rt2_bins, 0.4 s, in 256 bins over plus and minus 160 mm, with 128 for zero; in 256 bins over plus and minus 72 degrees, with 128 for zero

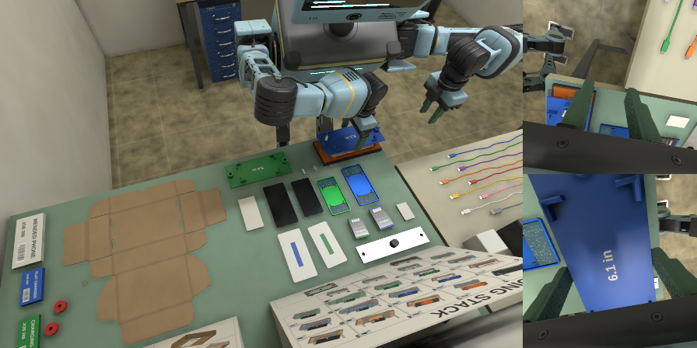R 306 53 67, 0 0 -100, -99 -16 0, 91. L 338 262 172, 0 0 -100, 99 14 0, 36. Base. Camera 901 -342 867, -52 7 -85, 14 99 0

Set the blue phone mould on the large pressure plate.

0 128 128 111 128 128 128 66 128 128 128 128 128 128 171 128 128 128
